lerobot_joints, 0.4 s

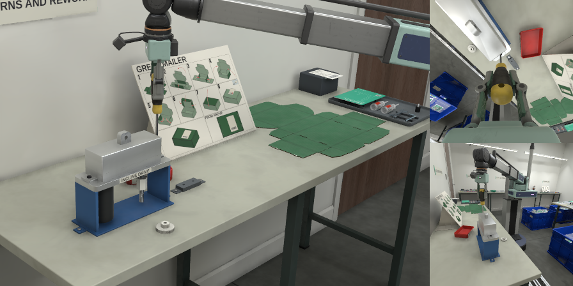R joints 48 97 176 220 0 -98 167, 616 -632 1078, 0 0 -100, -58 -82 0, 31. Torso joints 704. Camera 1678 520 1581, -69 -62 -38, -68 73 5
{"j1.pos": 48.1, "j2.pos": 97.5, "j3.pos": 175.5, "j4.pos": 220.4, "j5.pos": 0.1, "j6.pos": -97.6, "j7.pos": 167.2, "grip.pos": 32, "t1.pos": 704.1}

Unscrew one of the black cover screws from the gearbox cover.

{"j1.pos": 48.1, "j2.pos": 96.8, "j3.pos": 175.5, "j4.pos": 220.2, "j5.pos": 0.1, "j6.pos": -96.9, "j7.pos": 167.5, "grip.pos": 28, "t1.pos": 704.1}
